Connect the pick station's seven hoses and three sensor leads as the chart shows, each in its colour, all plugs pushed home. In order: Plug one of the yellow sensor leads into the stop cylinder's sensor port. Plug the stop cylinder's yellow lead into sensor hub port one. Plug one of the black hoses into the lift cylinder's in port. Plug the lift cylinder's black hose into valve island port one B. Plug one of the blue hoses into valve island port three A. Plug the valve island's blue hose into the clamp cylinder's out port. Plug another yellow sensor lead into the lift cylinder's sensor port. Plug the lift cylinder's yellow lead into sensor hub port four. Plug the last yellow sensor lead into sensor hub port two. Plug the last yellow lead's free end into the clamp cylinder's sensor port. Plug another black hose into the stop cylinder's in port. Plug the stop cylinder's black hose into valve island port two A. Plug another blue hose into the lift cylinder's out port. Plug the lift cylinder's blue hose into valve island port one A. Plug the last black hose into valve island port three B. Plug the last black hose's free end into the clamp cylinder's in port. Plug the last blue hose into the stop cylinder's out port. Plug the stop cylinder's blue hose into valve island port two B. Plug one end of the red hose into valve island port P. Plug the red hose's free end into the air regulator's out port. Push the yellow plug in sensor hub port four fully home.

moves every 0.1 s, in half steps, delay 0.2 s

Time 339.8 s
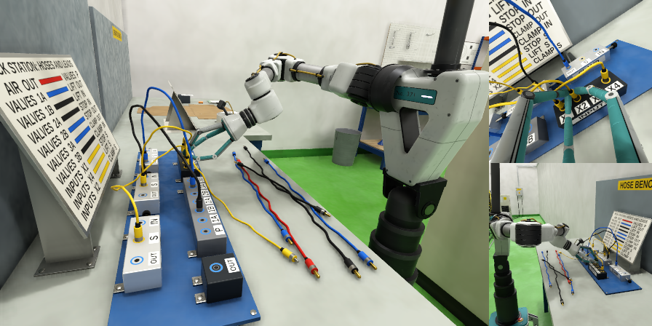C520 R460570449417554485536572560006t500491698i513507700m495497696e538502542

R506516502
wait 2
Rt500522492i470485486m521495490
R504512504
Rt500520492i472486487m519495491
R502512504
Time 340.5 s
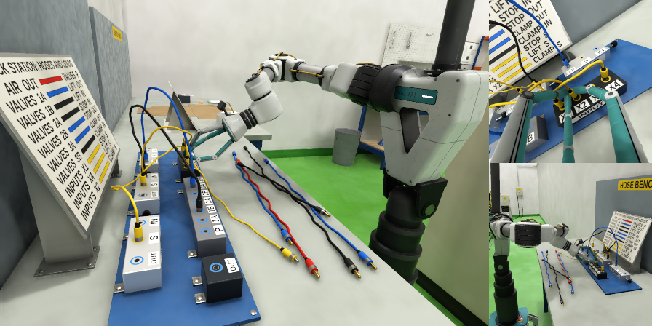C520 R460571449417553485535572560007t500490698i513506700m495496696e538503542

Rt500520493i473486488m519496492
R504512504
hold
hold
R504512504502502494500
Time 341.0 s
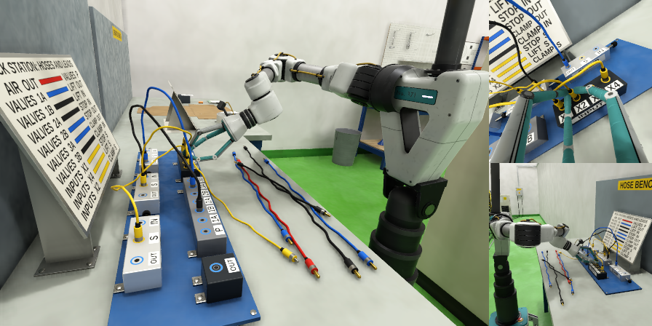C520 R460571449417554485536572559008t500490698i513506700m495496696e538503542

hold
R502510504
hold
hold
hold
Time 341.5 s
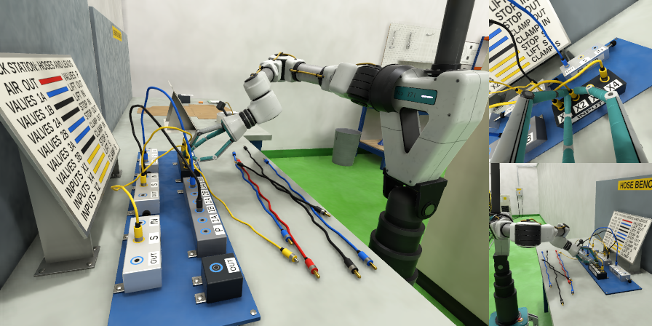C520 R460571449418555485537571560007t500490698i512506700m494496696e538503542

R504508504t500523491i470483485m523494489
Rt500524491i469482484m524493488
R504510504i468482484
R504512502
R504512502m525493488
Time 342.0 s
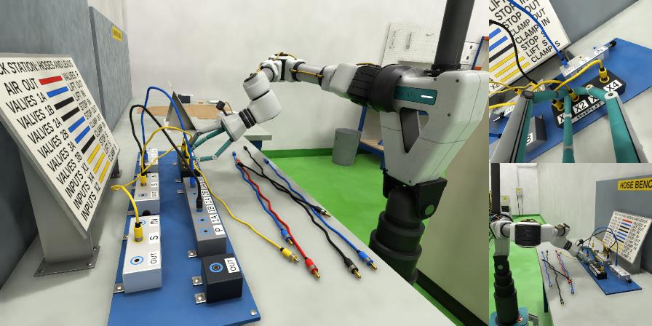C520 R460571449418555485537571560007t500491698i512507700m494496696e538503543

hold
hold
R504504502t500521492i472483486m521494490
R504498502t500508497i486491493m508501497
R506496502t500494501i501500499m492510502
R510494505t500488501i507504500m487513503
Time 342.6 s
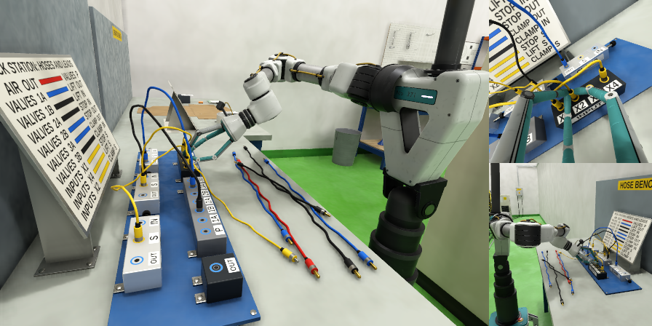C520 R460571449418555485537571560007t500490698i511507700m494496696e538503542

R518486505t500488501i508504500m487514503
R526478503t500491501m493507502e517496515
R536468504i502501500m499502500e523492515
R544458504t500495500i503502500m498502500
R560448507t500493500i507505500m493504500
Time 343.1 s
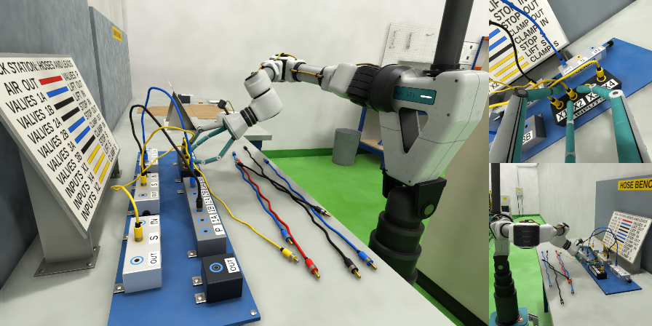C520 R462570451418556486538571560032t500477699i519511699m480511700e540503544

R570444510t500489500i510506500m490506500
R562454509500500498500t500493500
R544468506t500498500
R528480504500500496500
R520484501500500496500
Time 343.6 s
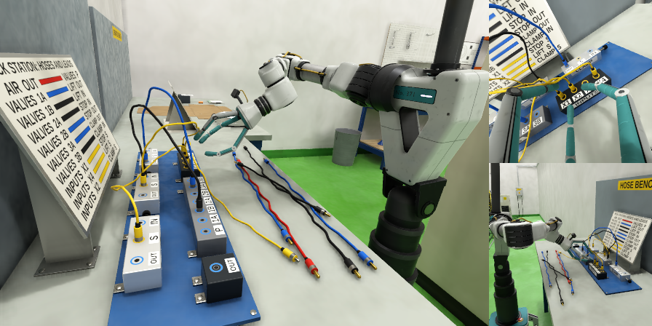C520 R472561452418556486538571560055t500465700i529517699m471517700e546502548

R520484501502500496500
R520484501502500496500
R520486501
R520486501500500496500
R520484501500500496500
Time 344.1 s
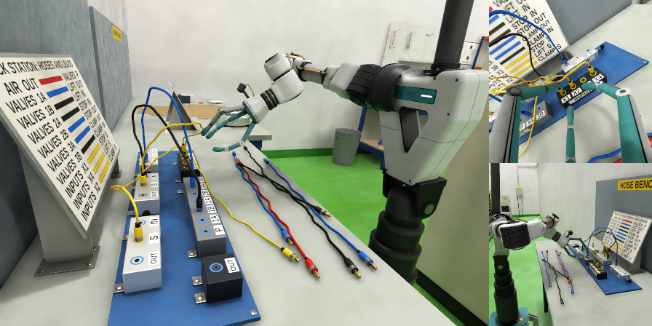C520 R477558453420558486540569560056t500466700i530517699m470517700e548501550

R520484497500500496500e512490505
R518486493500498496500e512464501
R518486495502498496500e514438499
R528474505503502490500e526440505
R555444515507504474500e531464512
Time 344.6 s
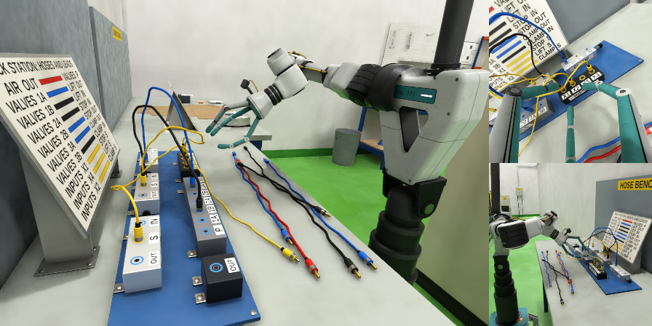C520 R480556453421560486541568560056t500466700i530517699m470517700e549499550

R574430508508506460500t500505500i496498500m504498500e516474503
R571440476506512460500t500510500i491495500m509495500e470448462
R556464435504520466500t500512500i490494500m510494500e421412412
R546484394504532472500t500506500i490494500m509494500e374396351
R543492366502540472500t500507498i492495498m508495498e364396310
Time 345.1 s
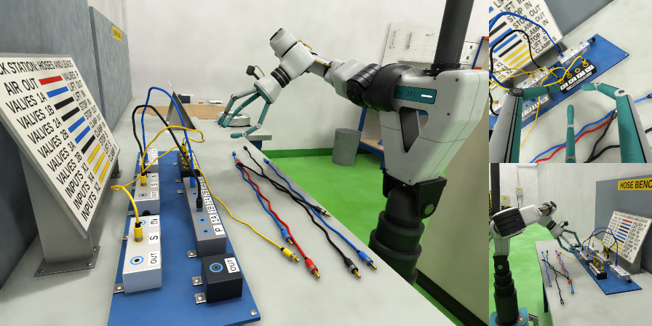C520 R491547454432573490553559561045t500472700i526515699m475515700e551488549

R548494350500544470500t500503500i499499500m502499500e377410289
R550494344498546468500t500504499i496498499m505498499e403428290
R550494344496548468500t500511497i485491495m515491495e427450302
R550494346494548470500t500499500i501500500m499500500e446470317
R548496348490548469500t500496502i506503502m493504502e461486336
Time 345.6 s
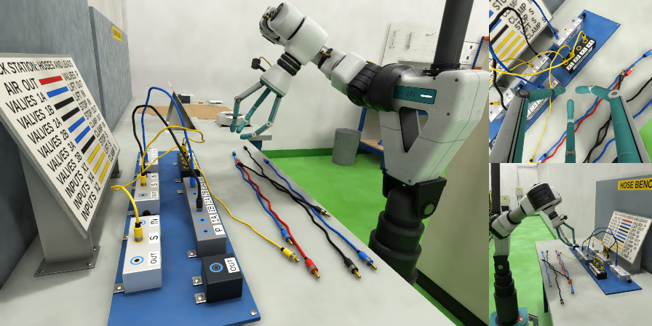C520 R500546431448585506578544544023t500482699i516509699m485509699e526466512

R548496350488548471500
R548496352486548471500m497502501
R548502354484548471500
R548516358481546473500
R545538366481544475500e477552399
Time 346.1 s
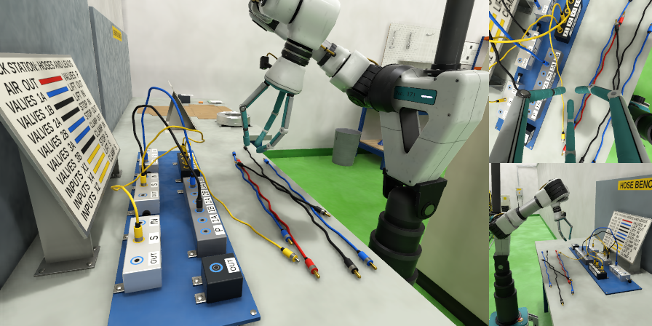C520 R511546401471595515595527512023t500482699i516509699m484509699e517462477

R543564378481540479500e477562411
R540586388483538481500
R538600394483536483500
R535604404483532485500
R528602423485524489500
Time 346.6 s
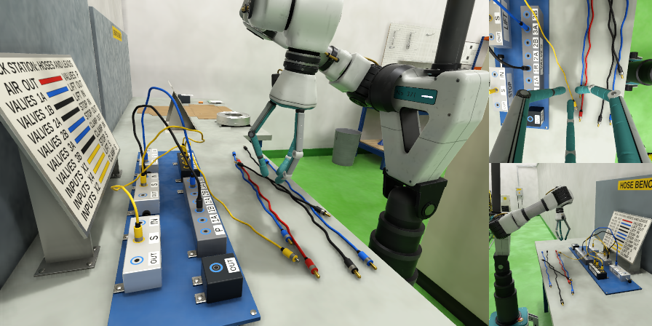C520 R520555375491599509597510479024t500482699i516509699m484509699e513471455

R521592447488518493500
R514576471
R509556484
R504534494
hold
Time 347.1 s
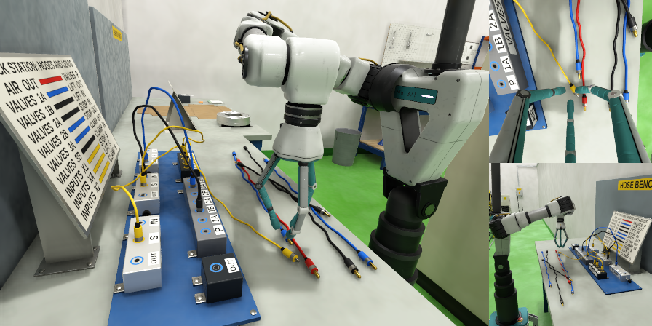C520 R525575360500600501593501463024t500482699i516509699m484509699e510484444

hold
hold
R504508498
R504516500498498500500
R506526500
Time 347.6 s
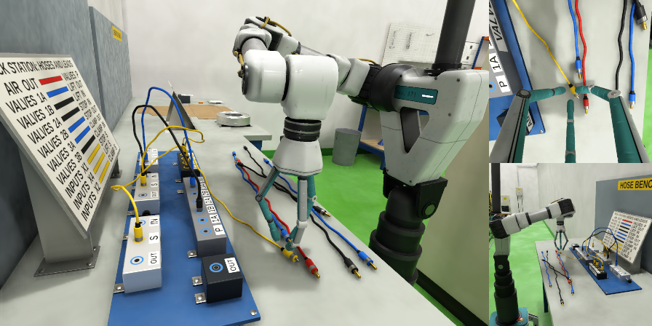C520 R526579359500600500593500462024t500482699i516509699m484509699e510486444

R504530500500496500500
R504530500500498500500
R504528498
R502522498
R502516500
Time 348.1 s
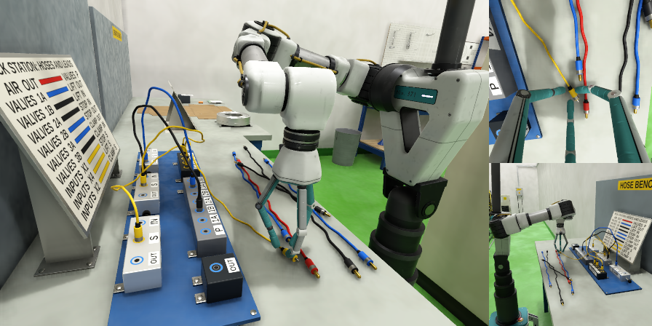C520 R526584359500600500593500464024t500482699i516509699m484509699e509489443

hold
R502504498
hold
hold
Rt500502500i499500500m502499500
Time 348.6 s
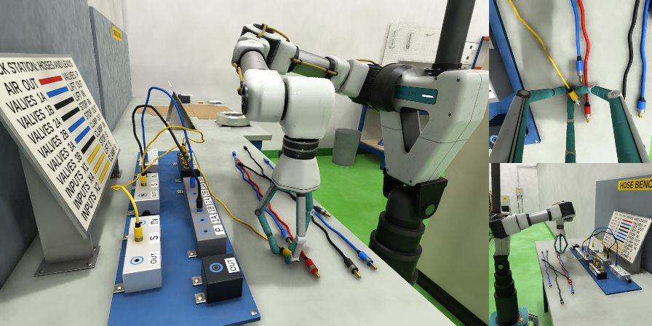C520 R526587359500600500593500464023t500482699i516509699m484509699e509491443

Rt500504500i497499500m503498500
Rt500504500
Rt500504500i497498500m503498500
Rt500504500i501501500m503498500
Rt500504500m499501500
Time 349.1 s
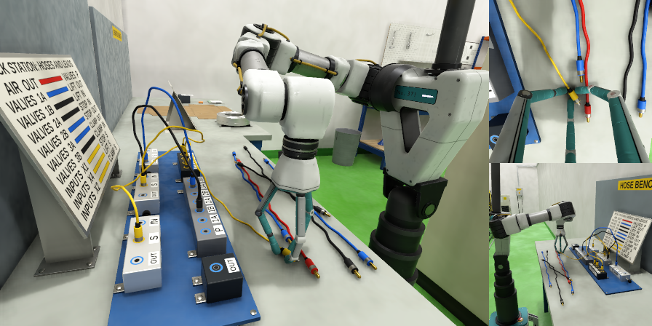C520 R526587359500600500593500464019t500485699i515508699m486508699e509491443

Rt500504500
Rt500504500
Rt500504500
Rt500501500m501499500
Rt500505498i492495498m508495498
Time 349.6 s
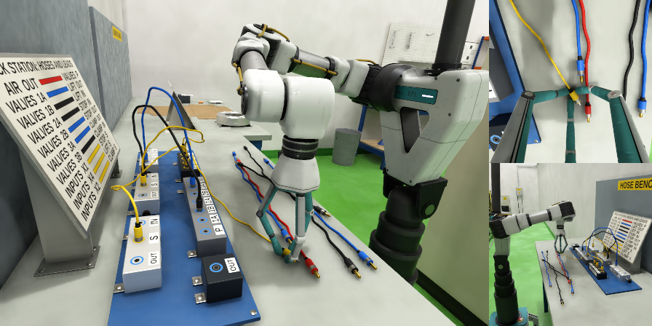C520 R526587359500600500593500464017t500490699i515509699m485509699e509491443

Rt500511495i484490494m516491494
R504502500498500498500t500514494i480488492m518490492
R500500502489500489500i480488492m513495495
R498498506475500481500i481489493m510498497
R493498510465500472500i481488493
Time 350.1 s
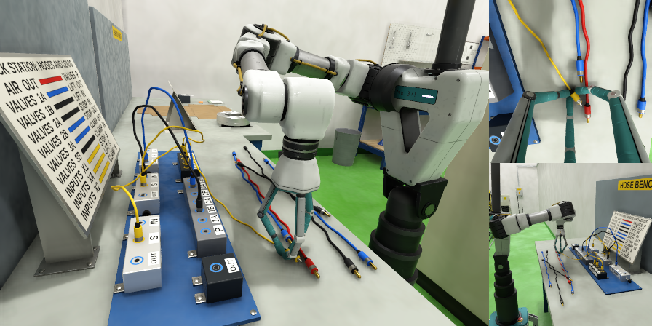C520 R526587359500600500593500464007t500494697i514508698m493502696e509491443

R493498512460500468500
R493500512460500466500i482486492m511498496
R493500510460500466500
R493502510460500468500i480484490m511499496
R494502508458500468500
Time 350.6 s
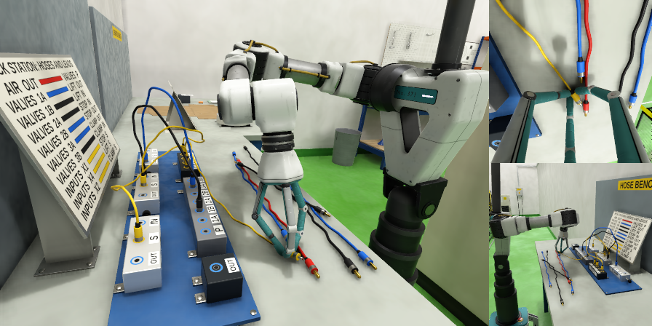C520 R526587359517596479591476466006t500495697i514509699m493503696e504501462

R496502508458500468500i481486492m511499497
R494504508460500466500t500512496i480489492m513493495
R494504508460500466500
R494504508462500468500
R498496504471502476500
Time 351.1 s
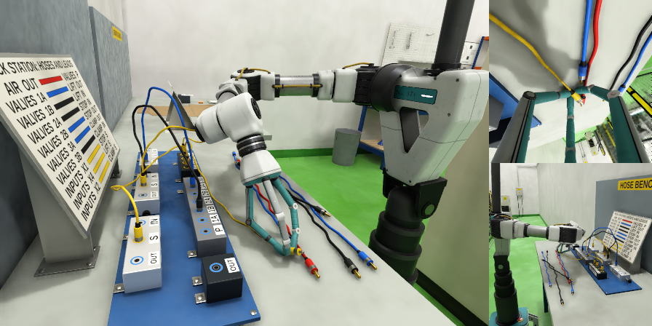C520 R526586359538580453583448478006t500495697i515508699m494503696e504520481

R500484502485502489500
R502464496502500502500
R506448494515500513500
R508438492525500521500
R508440494527500523500
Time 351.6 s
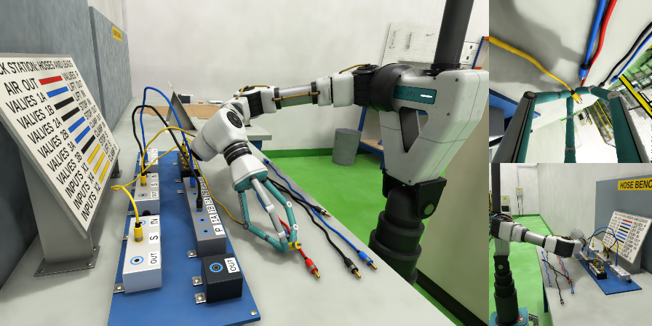C520 R525584360547565441574434487006t500496697i514509699m494502696e508532490

R504456494521500517500
hold
R502490498
hold
hold
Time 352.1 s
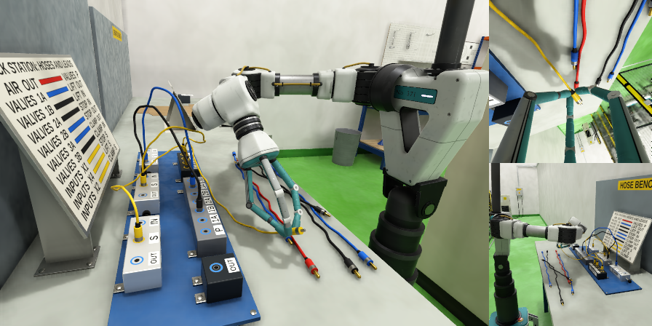C520 R526575359539578451581446479006t500495697i514509699m494502696e504517483

hold
hold
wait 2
R501474512510494509500
R503446524519486519500e497426480
R502406542532478534500e502372468
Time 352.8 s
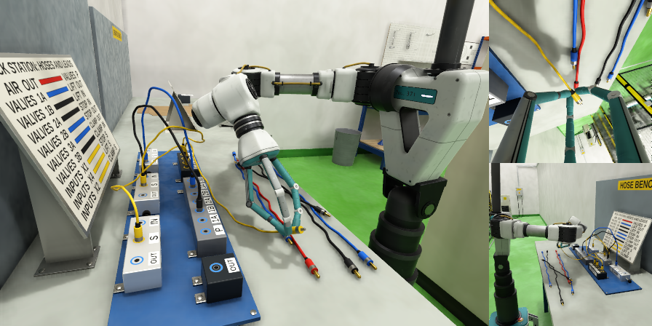C520 R526575359539579452582446478006t500495697i514509699m494502696e504516483

R503386558542470542500
R496384582542462546500
R485398601538454544500
R473424621528446538500
R465444634522442531500i481486492m513495495
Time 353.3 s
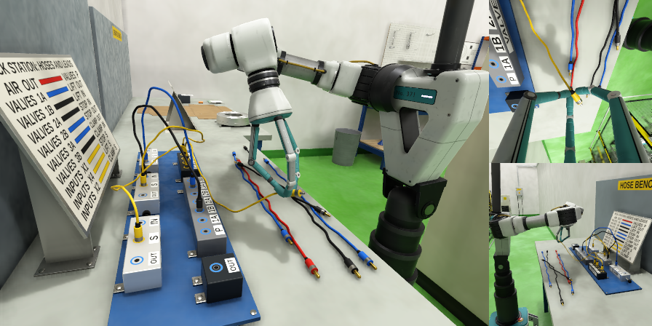C520 R524558372524594477595472485006t500495697i514510699m494502696e505494477

R460458642517440527500
R460462646513440525500
R460464646511440525500e532488612
R462466646509440526500e541490622
R462466646507440526500
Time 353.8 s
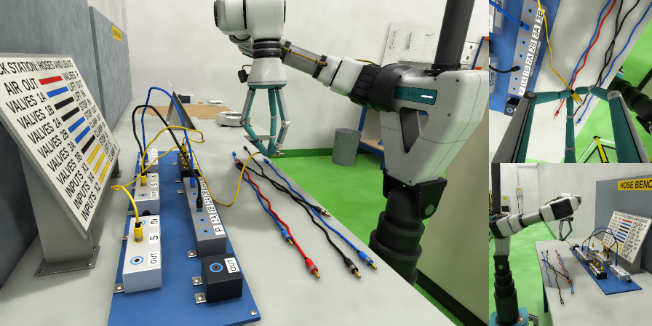C520 R516548401508600496597493522006t500495697i514509699m494502696e510483490

R464468646502440528500
R462468648500440528500
R458468648498440528500
R444472643496440530500
R427478634492440534500e609558642
